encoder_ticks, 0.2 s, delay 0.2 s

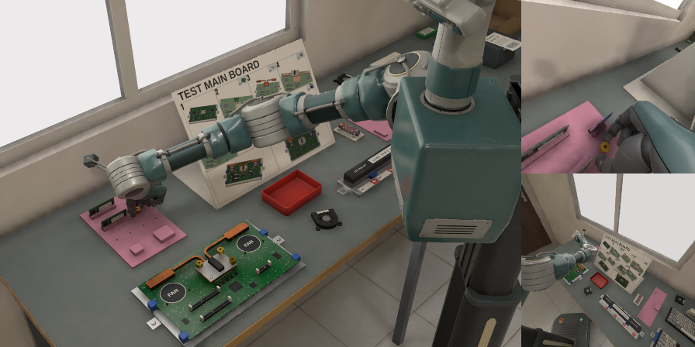R joints 57 24 -65 57 27 -101 144, 647 -270 822, 25 -6 -97, -36 -93 -4, 9, tips 15 30 124, 15 63 126, 6 44 74, -10 41 65, -21 39 59. Torso joints 732. Base. Camera 312 808 1802, 3 -78 -63, -100 -3 0
2698,2321,1312,2693,2351,904,3682,9,15,30,124,15,63,126,6,44,74,-10,41,65,-21,39,59,732,0,0,2048

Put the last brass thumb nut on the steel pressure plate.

2698,2322,1312,2694,2351,904,3682,6,15,32,125,15,59,126,6,44,74,-10,41,65,-21,39,59,732,0,0,2048
